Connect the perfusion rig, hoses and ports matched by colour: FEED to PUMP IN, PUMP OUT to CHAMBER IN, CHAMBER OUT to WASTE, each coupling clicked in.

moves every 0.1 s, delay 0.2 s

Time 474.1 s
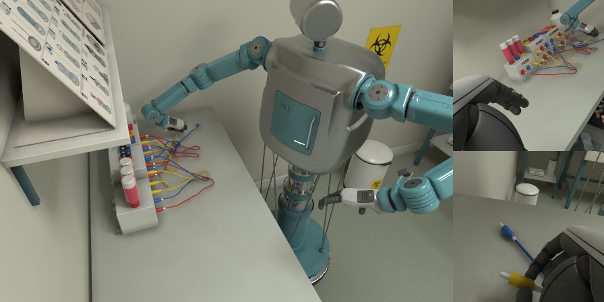C539 R440737577491587548600510501002t518534606i519558608m506544564e475663577 L586681407491593537598515487096t515512623i521394624m504394625e673616413

R501491494500528501500t501510496
R501488492500535502500
R501487492501539502500
R500487492501540502500t502511494i502489494
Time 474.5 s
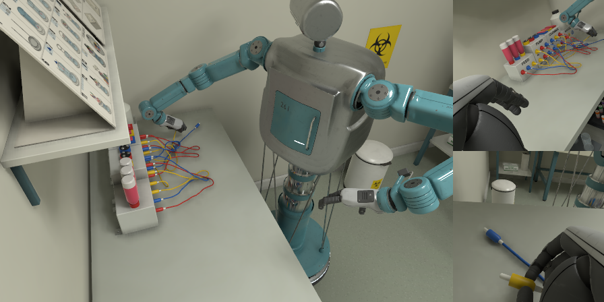C539 R441734576505587549595511470002t517534606i518557608m506545563e474662574 L586681407491593537598515487096t515512623i521394624m504394625e673616413

R501487492501541501500t502513493i503488493
R501487492501541501500t502515491i503486491
R502487492501541501500t502517490i503484490e512493535
R502487493502541501500t503519489i503483488
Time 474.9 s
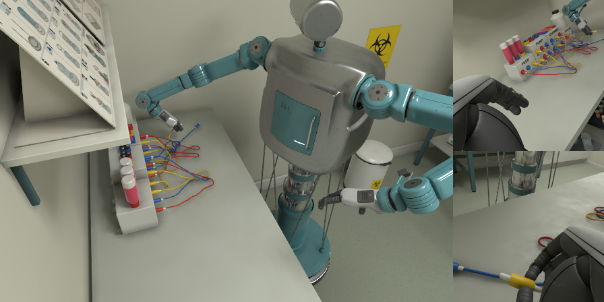C539 R442728572530587540562514423002t517534606i519557608m506545563e475660579 L586681407491593537598515487096t515512623i521394624m504394625e673616413

R501487494502541501500t503519488i503482487
R498489495501541501500
R494493498501541500500
R490498500501541500500
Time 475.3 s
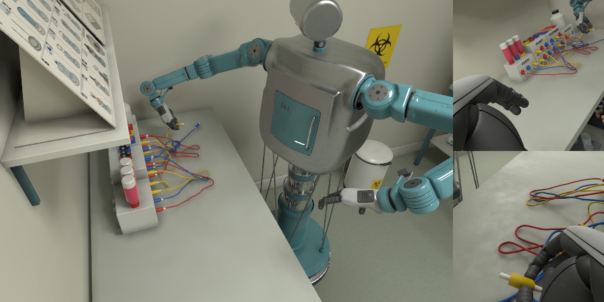C539 R443723568546587519509517402001t517535606i519557608m506545563e482655596 L586681407491593537598515487096t515512623i521394624m504394625e673616413

R487501502502541500500 L500500500
R485502504502541499500e513479522
R485503504501541499500
R485504504501541499500
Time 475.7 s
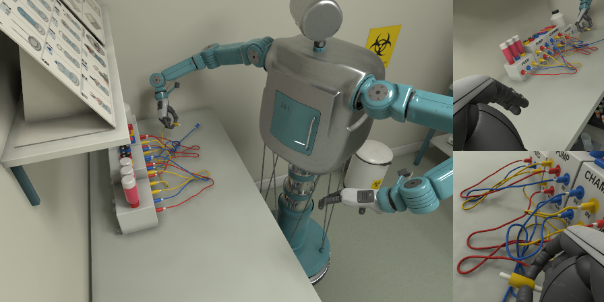C539 R439722567550586492452520414001t517535606i519557608m506545563e488648607 L586681407491593537598515487096t515512623i521394624m504394625e673616413

R485504504502541499500
R486504504501541499500
R486504504501540499500e512491511
R487503504501537499500e509491508
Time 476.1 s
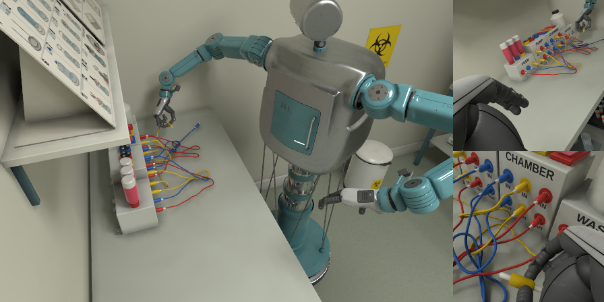C539 R432723568539586467413522456001t518535606i519557608m506545563e494641614 L586681407491593537598515487096t515512623i521394624m504394625e673615413

R489502503500531499500e500487503
R491502502500526499500e496487500
R492502501500524498500t502518489i503483488e497493499
R492501501500525499500t502514492i502486491m500500499e502502501
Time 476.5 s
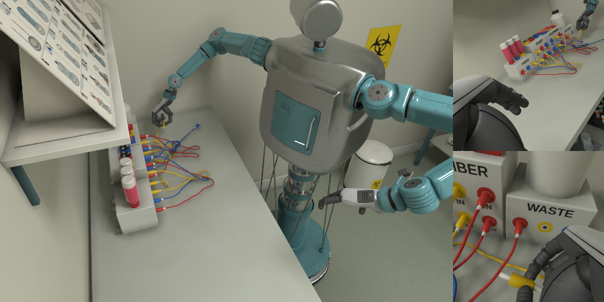C539 R426724568520586452403524502001t518535606i519557608m506545563e494636615 L586681407491593537598515487096t515512623i521394624m504394625e673616413

R491501502500526499500t501510495i501490494m500501499e507514502
R490502503500528499500t501509496i501491495e509523501
R487502502499532499500t502511495i502489494e507525498
R486503502499537499500t502513493i503488492m500500501e500524493
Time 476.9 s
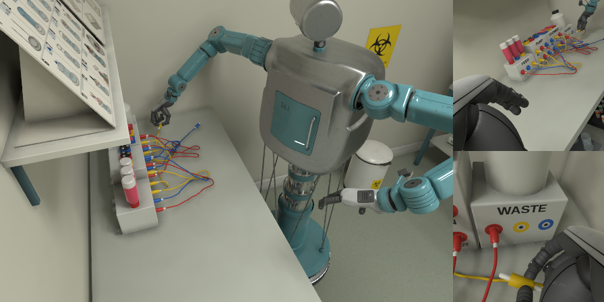C539 R422724569504585448410526536002t517535606i518557608m506545562e497641616 L586681407491593537598515487096t515512623i521394624m504394625e673615413

R484504501499541499500t502515492i502486491e494526487
R482506500499541500500t503517490i503484489m500499501e490532480
R480511498499536500500t503519489i504483488
R480515495499528500500t503519488i504482487
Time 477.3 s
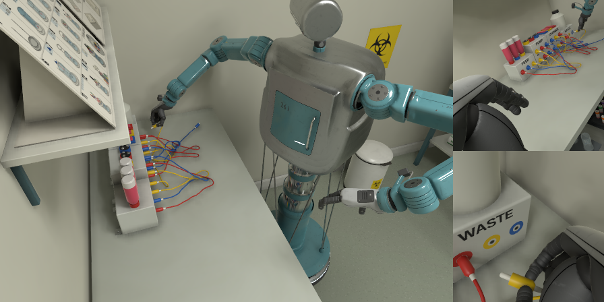C539 R415726569478585451441528576002t517535606i519557608m506546562e495652611 L586681407491593537598515487096t515512623i521394624m504394625e673616413

R483514493499518500500i504482488
R488510494500509500500
R493505498t502516491i503484490
Rt501512494i502488493m500501499
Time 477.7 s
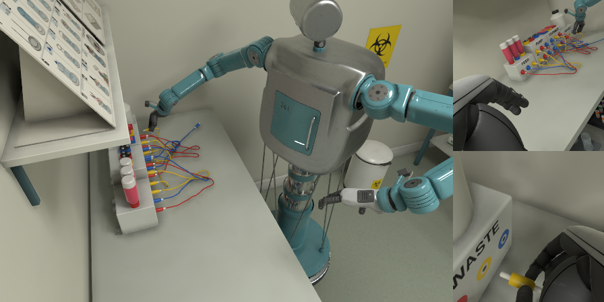C539 R408731568463584460470530591001t518535606i518557608m506545563e492663602 L586681407491593537598515487096t515512623i521394624m504394625e673616413

R500500500t501509496i502491495
Rm500500499
hold
hold
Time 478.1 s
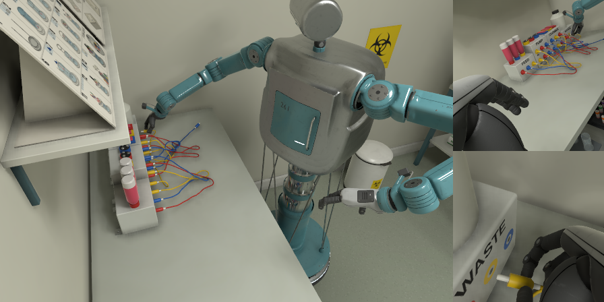C539 R406733567462584462473529592002t516535607i523557608m506546562e491665599 L586681407491593537598515487096t515512623i521394624m504394625e673616413

hold
R497499499501503496500
R494498497503505492500
hold
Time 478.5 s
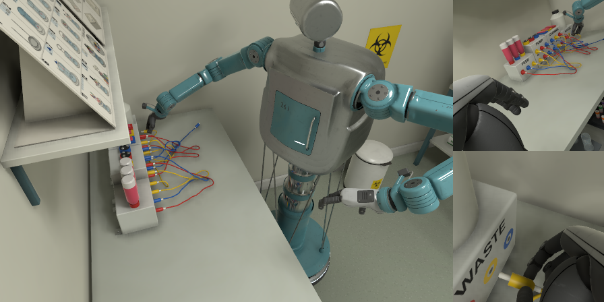C539 R406733567462584462473529592002t517534607i520557608m506545562e491665599 L586681407491593537598515487096t515512623i521394624m504394625e673616413

R498499498501501498500
R500500500
hold
hold
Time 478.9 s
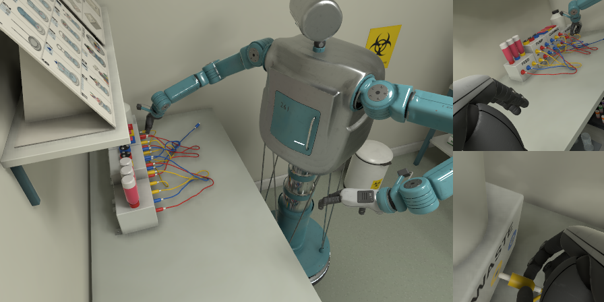C539 R405732566467588465479529593002t517534607i520557608m506545562e488666594 L586681407491593537598515487096t515512623i521394624m504394625e673616413

hold
R499500500501500498500t503509495m500500501
R498500500501500496500
R497500499501500497500
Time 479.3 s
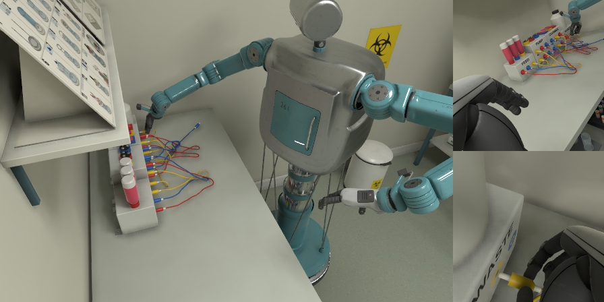C539 R405732566467588466479529593002t517534607i520557608m506545562e488666594 L586681407491593537598515487096t515512623i521394624m504394625e673616413

R496501499
R495500498
R494499497t503512494i501490494
R494499497500500500500t504514493i501488493
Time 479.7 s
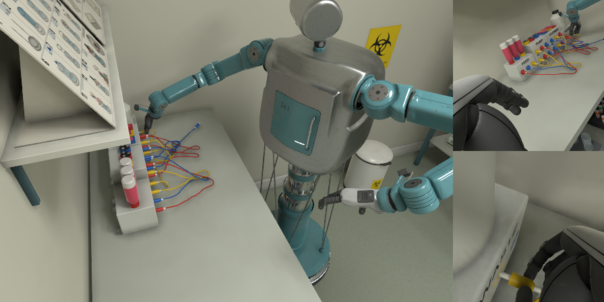C539 R404733566470590467480528594002t517534606i520557608m506545563e486667592 L586681407491593537598515486096t515512623i521394624m504394625e673616413

Rt504515492i501486491
Rt503514493i500488492
Rt503516492i502487492
Rt503517490i502485490
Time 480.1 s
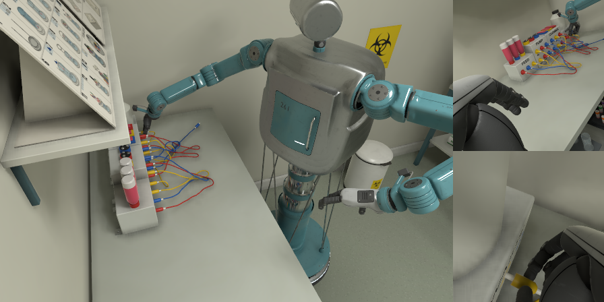C539 R403732565471590467480528594002t518534606i519557608m506545563e485667590 L586681407491593537598515487096t515512623i521394624m504394625e673616413

Rt504519489i501483488
Rt504520488i502482487
Rt505524484i504479484
R498500501t505528479i506476480
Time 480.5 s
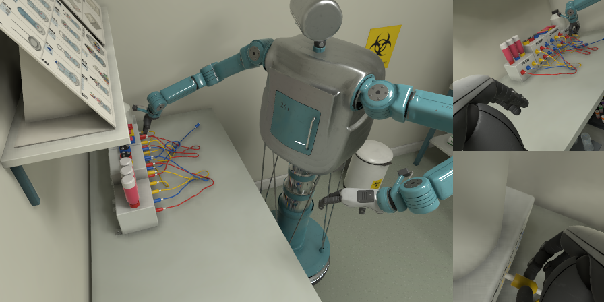C539 R403732565471590467480528594001t517535606i519557608m506545563e485667590 L586681407491593537598515487096t515512623i521394624m504394625e673616413

R497500500t506529479i507475479
R495499499
R493498499
R493499499t505528479
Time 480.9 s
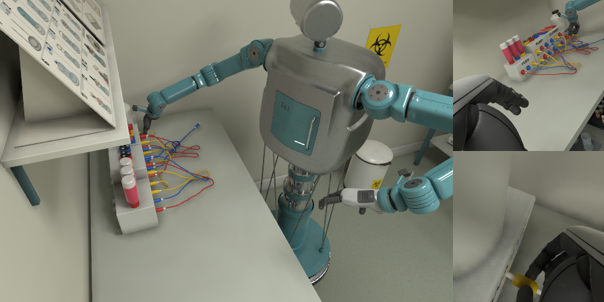C539 R403732565471590467480528594001t518535606i518557608m506545563e485667590 L586681407491593537598515487096t515512623i521394624m504394625e673616413

hold
hold
hold
hold
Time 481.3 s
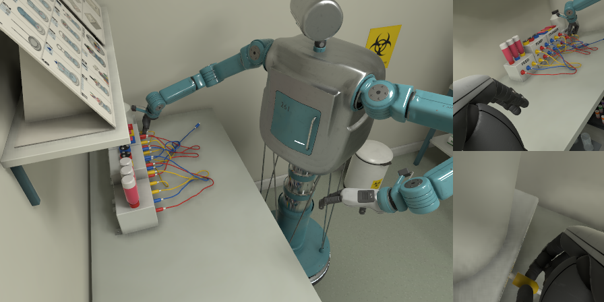C539 R402732564471590467480528594001t518536606i518557608m506545563e485667589 L586681407491593537598515486096t515512623i521394624m504394625e673616413

R496499501500495499500
R496499503500491498500
R496500503500493499500
hold
R495499500
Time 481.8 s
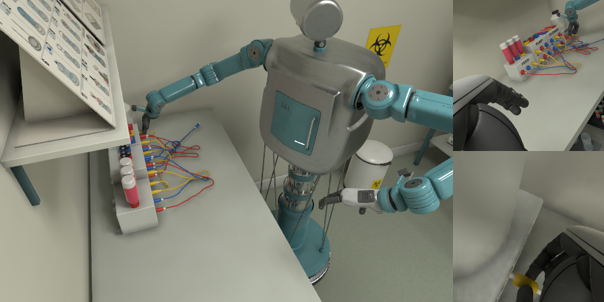C539 R402732565475590465473528592001t518536606i518557608m506545563e485666590 L586681407491593537598515487096t515512623i521394624m504394625e673616413

R494498498
R494498498500500500500
hold
hold
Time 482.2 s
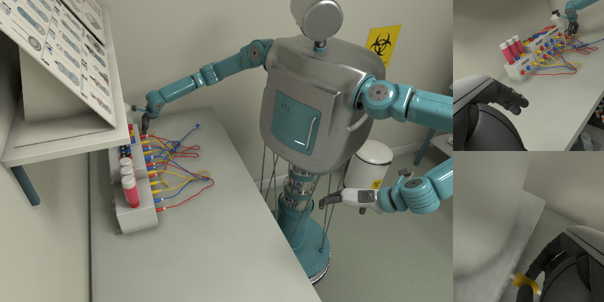C539 R402732565476590465472528592001t518536606i518557608m506545563e484666590 L586681407491593537598515486096t515512623i521394624m504394625e673616413

hold
R493498499500498500500
R491497498500496499500
R488497496i507474478
R486496494500498500500
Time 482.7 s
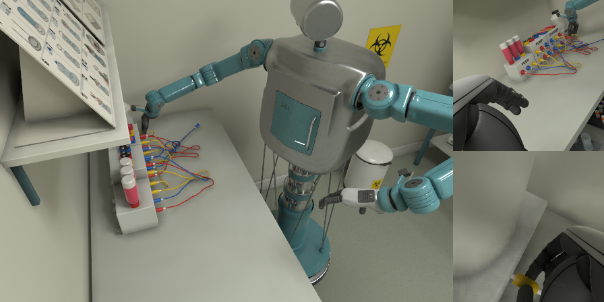C539 R401732565477591465471528591001t517536606i518557608m506545563e484666590 L587681407491593537598515486096t515512623i521394624m504394625e673616413

R485496493
R487497494
hold
hold
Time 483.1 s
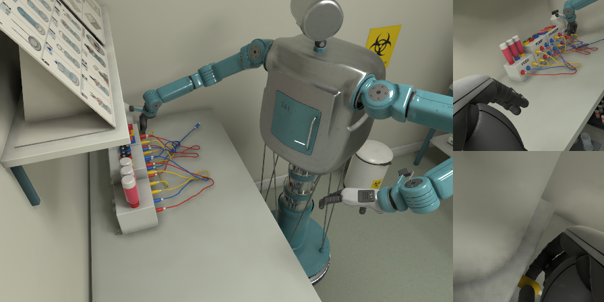C539 R400732564479591465470528591000t516536605i518558608m506545563e483666587 L587681407490593536598515486096t515512623i521394624m504394625e673616413

R493499498
R497500501
R499501502
R500501502
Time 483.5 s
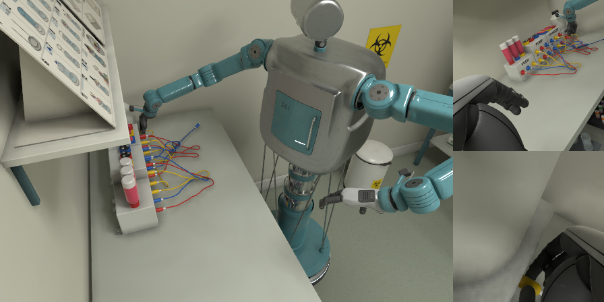C539 R400732564478591465469528591000t515536605i518558608m506545563e483666587 L587681407491593537598515487096t515512623i521394624m504394625e673616413

R500501502
hold
hold
Rt503522485i505479484
Rt501508496i502492496
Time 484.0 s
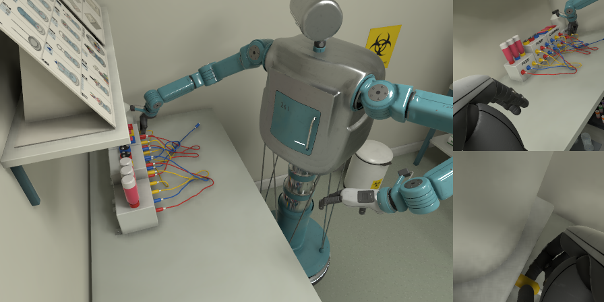C539 R400732565478591464468528591001t517536606i518557608m506545563e484666589 L586681407491593537598515487096t515512623i521394624m504394625e673616413

Rt500499500i500500501
Rt500499500i499501500
Rt500498500i499502500
Rt500498499i499502499
Rt500495499i499507499m500499502
Rt500492501i499507499m500499505
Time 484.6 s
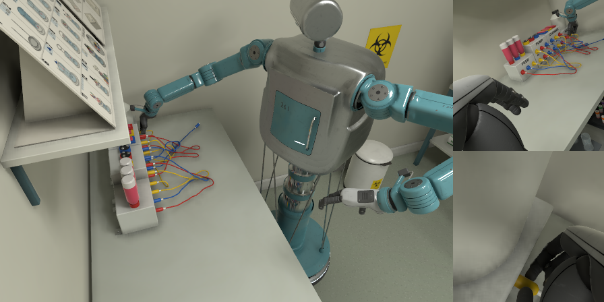C539 R400732565478591464469528591004t517533606i518559609m506545563e484666589 L586681407491593537598515487096t515512623i521394624m504394625e673616413

Rt501492502m500500506
Rt501498501m500500506
Rt501502500m500500506
Rt500503499m500499505
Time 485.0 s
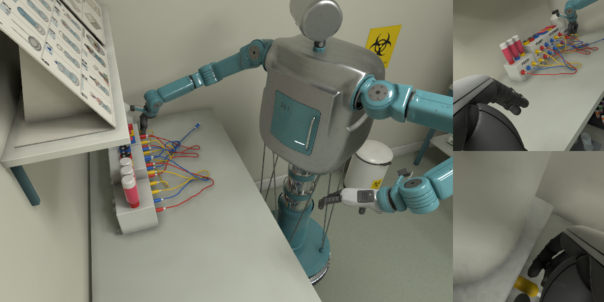C539 R400732565478591465469528591016t517525607i517566608m506544568e484666589 L586681407491593537598515486096t515512623i521394624m504394625e673616413

hold
R503498501
R508494502499501502500m500500501
R515489505498502507500e512488527
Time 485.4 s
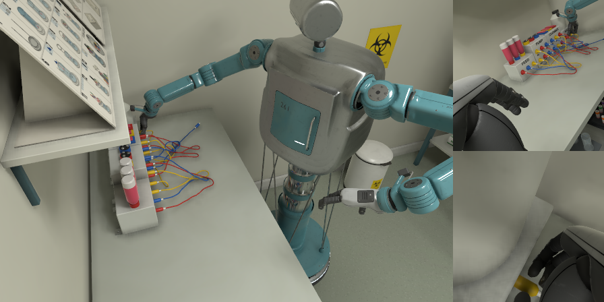C539 R400732565478591464469528591013t517527606i517566608m506543574e484666589 L586681407491593537598515487096t515512623i521394624m504394625e673616413

R522485507496504512500
R527483505494505517500
R529483502493506520500e537498534
R526485502493505519500e541514522
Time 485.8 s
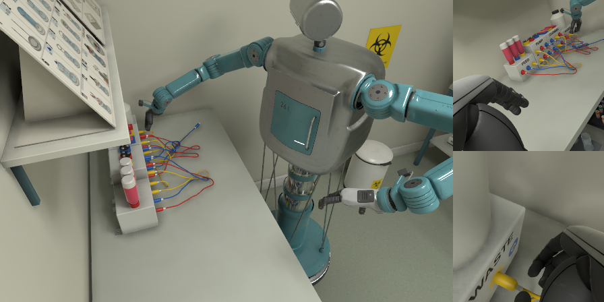C539 R408726567462584462469528591012t517528606i517567608m506543574e491659603 L586681407491593537598515486096t515512623i521394624m504394625e673615413

R520488504494505515500e540522512
R512492503497503509500e527517504
hold
hold
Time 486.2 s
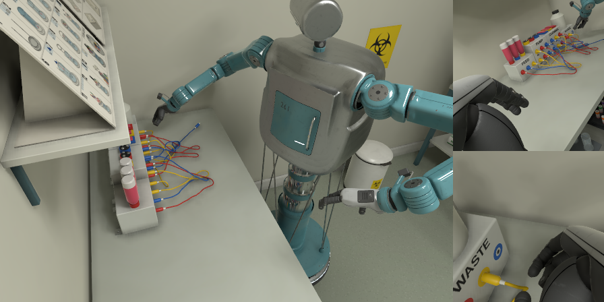C539 R415720568444571458468528591012t517528606i517567608m506543574e504664610 L586681407491593537598515487096t515512623i521394624m504394625e673616413

hold
hold
Re503505498
Re511519491
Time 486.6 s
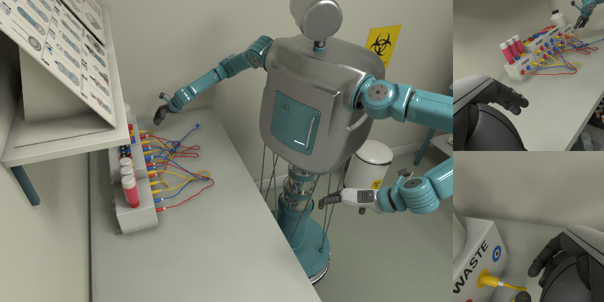C539 R416720568442570458468528591012t517528606i517567608m506543574e507666610 L586681407491593537598515487096t515512623i521394624m504394625e673615413

Re518530484
R500500500e520535478
Re519534474
Re517532470
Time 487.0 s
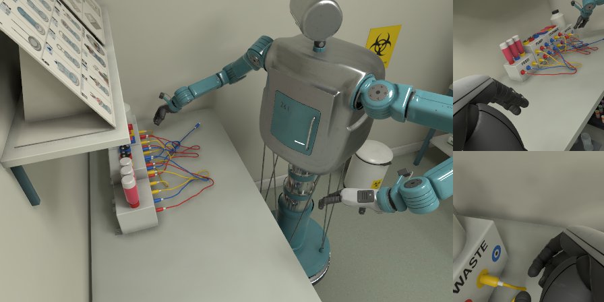C539 R416720568443571458469528591012t517528606i517567608m506543574e513676604 L586681407491593537598515487096t515512623i521394624m504394625e673616413

Re515529467
R500500500e513527465
Re511525462
Re509521462
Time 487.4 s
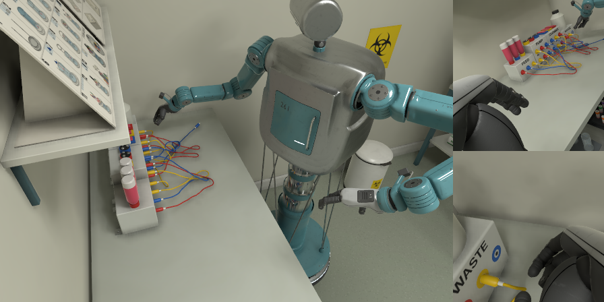C539 R416720568443571458469528591012t517528606i517567608m506543574e519689591 L586681407491593537598515487096t515512623i521394624m504394625e673615413

hold
hold
hold
hold
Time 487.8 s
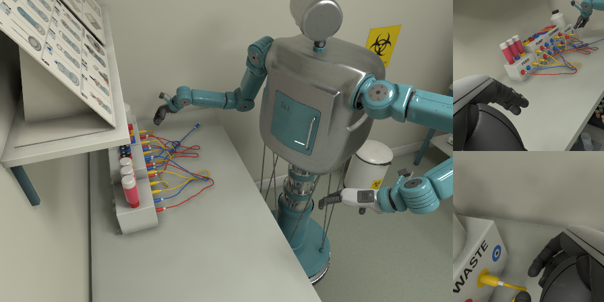C539 R416720568443571458469528591012t517528606i517567608m506543574e522694581 L586681407491593537598515487096t515512623i521394624m504394625e673615413

hold
R502500498500495500500t500501500i500499500
R505501496500488500500
R510502494501477500500
R515503491503467501500
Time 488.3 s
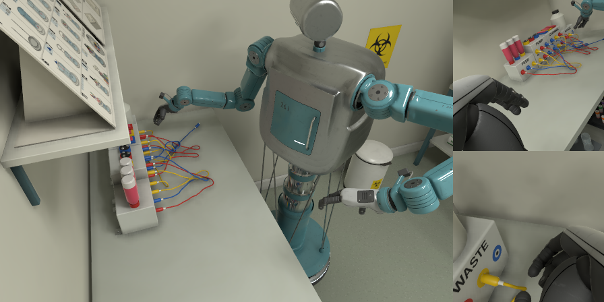C539 R416720568445571456464528589012t517528606i517566608m506543574e523693584 L586681407491593537598515487096t515512623i521394624m504394625e673615413

R517504490503461501500
R518504489503459501500
R518504489503458501500
R519504489503458502500
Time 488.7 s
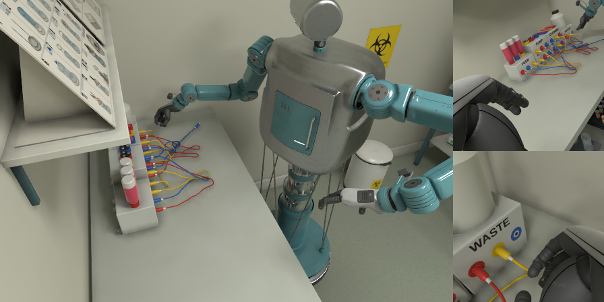C539 R423721563470572438427524564011t517529606i517566608m506543574e526683602 L586681407491593537598515487096t515512623i521394624m504394625e673615413

R519503493503458502500
R519502497503458502500e478467519
R519501502502458503500e482486505
R520500505501458503500
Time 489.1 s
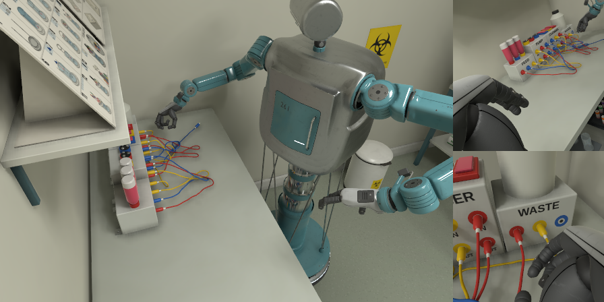C539 R433723559507576435403520512011t517529606i517566608m506543574e518666615 L586681407491593537598515487096t515512623i521394624m504394625e673616413

R521498506500458504500
R521498506500457504500
R521500506500457504500
R521500506500458503500
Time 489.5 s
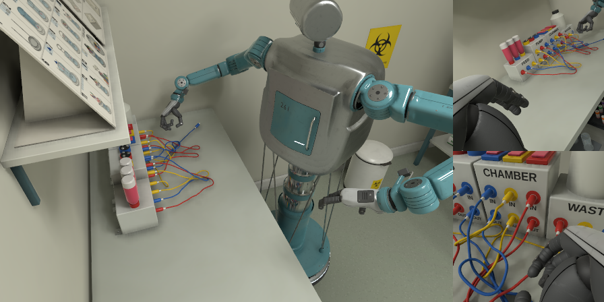C539 R443723562538578450412515456011t517529606i517566608m506543574e511665613 L586681407491593537598515487096t515512623i521394624m504394625e673616413

R520501507499458503500
R518502509499458503500
R514504513498458503500
R510506516498458503500
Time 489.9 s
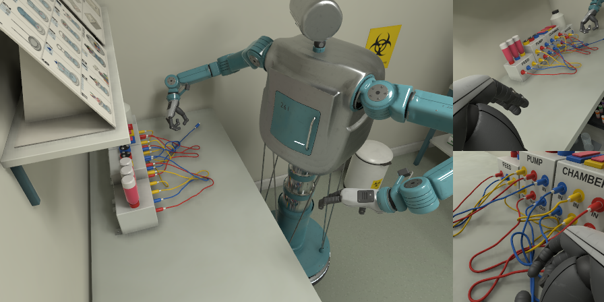C539 R452723566556580479452511413011t517529606i517566608m506543574e499663607 L586681407491593537598515487096t515512623i521394624m504394625e673616413

R508507518498458502500
R507508519498459502500
R506508519497459502500
R506509519497458501500e483498480
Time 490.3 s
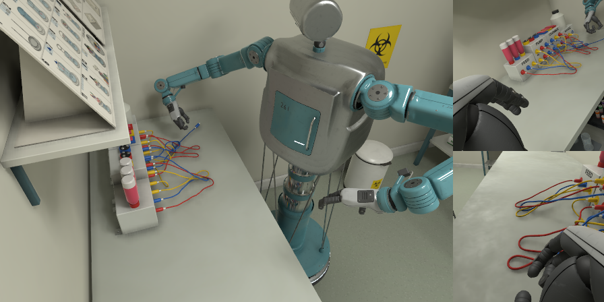C539 R456726574556582511510507401011t517529606i517566608m506543574e488663597 L586681407491593537598515487096t515512623i521394624m504394625e673616413

R507509519497458500500e487494487
R507511519497459500500e491494493
R507515516497464500500e496500496
R506519512497470499500
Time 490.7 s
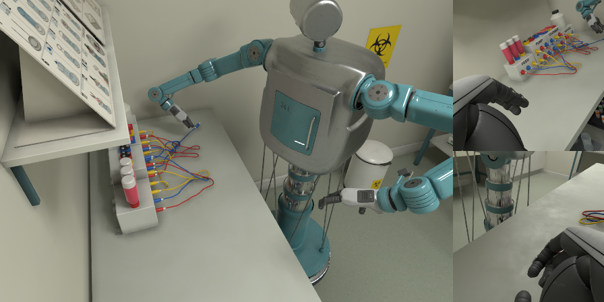C539 R458730583540584537564503423011t517529606i517566608m506543574e482661592 L586681407491593537598515486096t515512623i521394624m504394625e673615413

R504518508498480499500
R502514504499490500500
R501507502
R501503500500499500500
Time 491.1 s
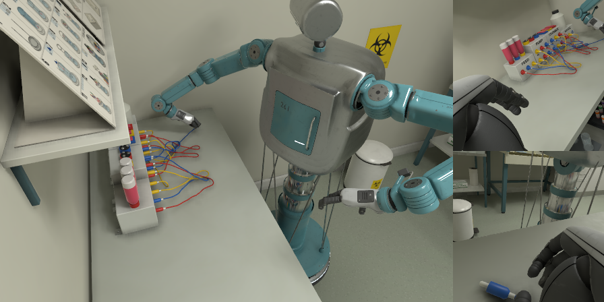C539 R460737588525585546588500452011t517529606i517566608m506543574e482664589 L586681407491593537598515487096t515512623i521394624m504394625e673616413

hold
R500500500
hold
hold
